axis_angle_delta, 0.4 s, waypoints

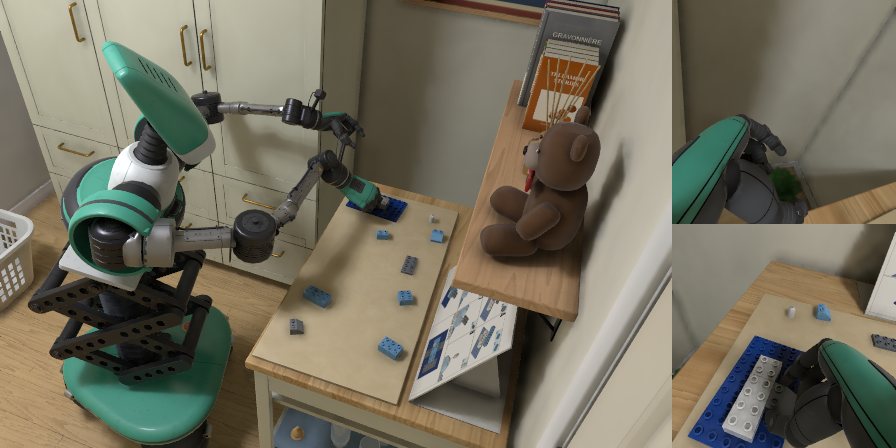R 648 226 36, 16 43 -89, 93 -36 0, 17, tips 16 26 124, 15 70 125, 6 45 63, -10 43 56, -22 41 51. L 600 411 131, 77 -27 -57, -33 -94 0, 36, tips 15 -12 124, 15 -82 126, 7 -44 74, -10 -40 66, -22 -39 59. Base. Camera 602 -1080 1057, -3 76 -65, 100 7 5

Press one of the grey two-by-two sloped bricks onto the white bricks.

right position: 0.0 0.1 0.1; rotation: 0.00 -0.97 -0.24 0.1; gripper: 3.1; thumb: 0.0 -1.3 0.0; index: 0.0 1.1 0.0; middle: 0.0 -0.1 0.6; ring: 0.0 -0.1 0.2; little: 0.1 -0.2 0.3
left position: 0.0 0.0 0.1; gripper: 3.6; thumb: 0.0 0.1 0.0; index: 0.0 0.0 0.0; middle: 0.0 0.0 0.0; ring: 0.0 0.0 0.0; little: 0.0 0.0 0.0
base: 0.0 0.0 0.0
